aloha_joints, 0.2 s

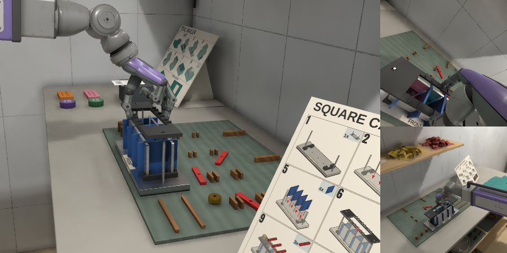R joints -1 86 47 -13 -53 17, 676 -11 943, -6 -5 -100, 97 -22 -4, 70, tips 15 4 123, 24 88 123, 6 90 123, -8 29 64, -17 31 57. Torso joints 690. Base. Camera 332 -900 1229, 43 84 -32, 90 -44 4
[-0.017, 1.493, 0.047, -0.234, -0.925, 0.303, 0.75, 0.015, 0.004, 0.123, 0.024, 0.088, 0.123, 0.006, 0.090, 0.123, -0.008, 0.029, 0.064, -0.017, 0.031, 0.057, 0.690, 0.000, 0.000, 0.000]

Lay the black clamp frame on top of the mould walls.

[-0.010, 1.489, 0.046, -0.212, -0.916, 0.284, 0.59, 0.016, 0.038, 0.117, 0.023, 0.071, 0.123, 0.006, 0.071, 0.120, -0.009, 0.029, 0.063, -0.016, 0.031, 0.058, 0.690, 0.000, 0.000, 0.000]
